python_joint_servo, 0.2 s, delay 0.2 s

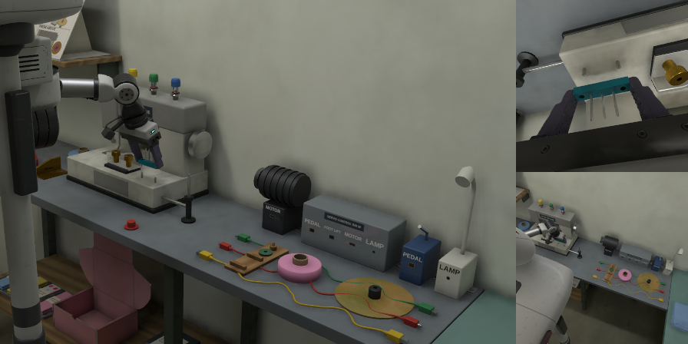R joints -82 90 92 117 103 71 143, 719 170 135, 35 -1 -94, 1 100 -1, 71. Torso joints 620. Base. Camera -464 -1099 708, 75 57 -33, 61 -79 5
arm.servo_j([-1.424, 1.565, 1.613, 2.041, 1.803, 1.244, 2.493])
arm.gripper.move(0.071)
torso.move(0.620)
base.move(0.000, 0.000, 0.000)

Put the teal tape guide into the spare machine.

arm.servo_j([-1.437, 1.541, 1.648, 2.051, 1.854, 1.208, 2.495])
arm.gripper.move(0.065)
